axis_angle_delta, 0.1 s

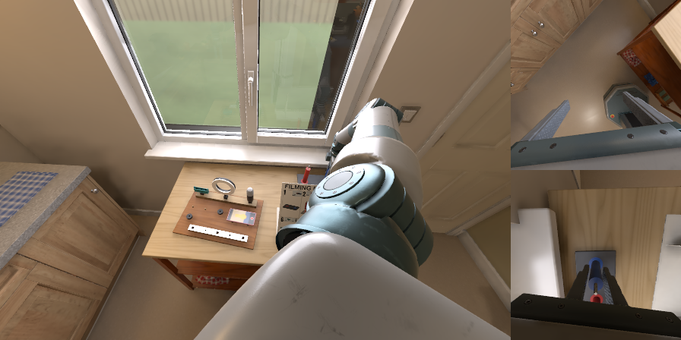R 224 -872 872, 0 0 -100, -42 91 0, 32. L 463 331 1056, 0 0 -100, 0 -100 0, 128. Base. Head -51 47. Camera 104 -64 1671, 43 -53 -73, -78 -63 0

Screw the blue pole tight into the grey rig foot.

right position: -0.1 0.0 0.0; rotation: 0.00 0.00 1.00 38.2
left position: 0.0 0.0 0.0; rotation: -1.00 -0.08 -0.05 0.1
base: 0.0 0.0 0.0
head: 0.1 0.0
